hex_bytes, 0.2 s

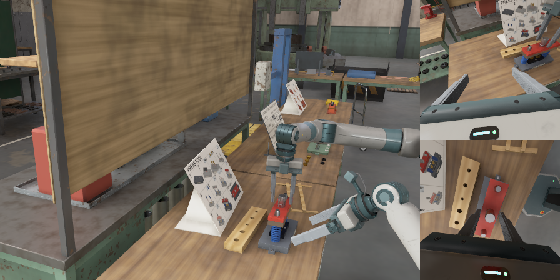R 285 640 1332, 0 100 0, 97 0 -23, 56. L 286 564 981, -64 63 44, 56 0 83, 128. Base. Camera 798, 1 29 96, 100 -2 0

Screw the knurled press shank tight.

80080C6E88008008008FB800800800800800800000800800800
